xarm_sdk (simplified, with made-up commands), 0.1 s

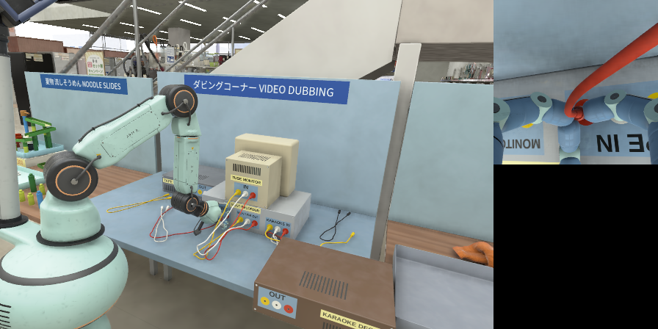R 473 -206 45, 80 -19 -56, 51 71 48, 6, tips 0 -10 131, 12 8 134, -9 -1 130. Base. Camera -498 -753 622, 87 41 -29, 43 -90 4
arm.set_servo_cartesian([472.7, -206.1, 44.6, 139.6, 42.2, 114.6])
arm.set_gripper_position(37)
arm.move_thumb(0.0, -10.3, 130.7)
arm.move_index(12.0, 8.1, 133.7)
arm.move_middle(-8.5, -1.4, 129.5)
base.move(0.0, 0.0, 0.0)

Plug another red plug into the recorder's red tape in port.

arm.set_servo_cartesian([481.4, -206.5, 45.3, 139.3, 42.3, 114.5])
arm.set_gripper_position(0)
arm.move_thumb(0.0, 0.2, 123.7)
arm.move_index(-6.9, -5.0, 116.8)
arm.move_middle(5.9, -3.2, 119.2)
